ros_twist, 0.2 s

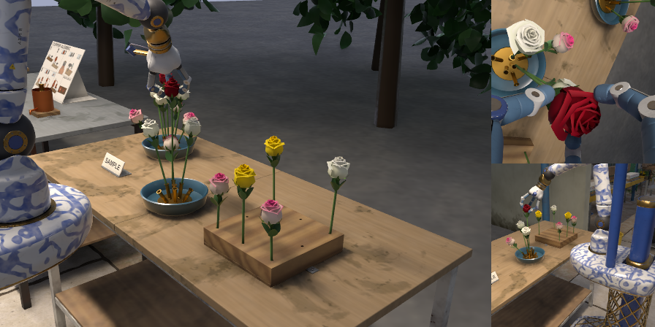R 533 110 305, 42 38 -83, 90 -7 42, 45, tips 0 -29 146, 27 16 146, -28 16 146. Base. Camera -237 -1074 611, 62 70 -35, 75 -66 2

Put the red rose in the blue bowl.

twist: {linear: {x: 0.009, y: -0.015, z: -0.017}, angular: {x: 0.00, y: 0.00, z: 0.00}}
gripper: {position: 0.031}
thumb: {thumb_x: 0.000, thumb_y: 0.000, thumb_z: 0.000}
index: {index_x: 0.000, index_y: 0.000, index_z: 0.000}
middle: {middle_x: 0.000, middle_y: 0.000, middle_z: 0.000}
cmd_vel: {linear: {x: 0.000, y: 0.000}, angular: {z: 0.00}}
